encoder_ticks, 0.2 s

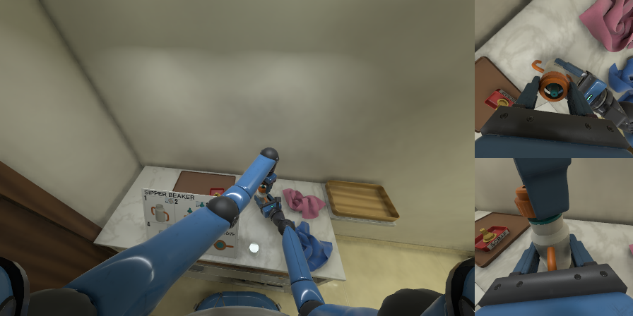R joints 0 -3 78 82 -22 92, 593 -132 51, 88 38 -29, 39 -92 0, 57. L joints -34 51 40 0 -91 164, 596 -133 139, 0 0 -100, -77 -64 0, 55. Torso joints 791. Base. Camera 111 0 858, 69 0 -72, 0 -100 0
2049,2014,2941,2976,1792,3098,57,1661,2626,2506,2050,1013,3912,55,791,0,0,2048

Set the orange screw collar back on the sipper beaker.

2049,2014,2941,2976,1792,3099,47,1661,2625,2503,2050,1015,3912,45,791,0,0,2048
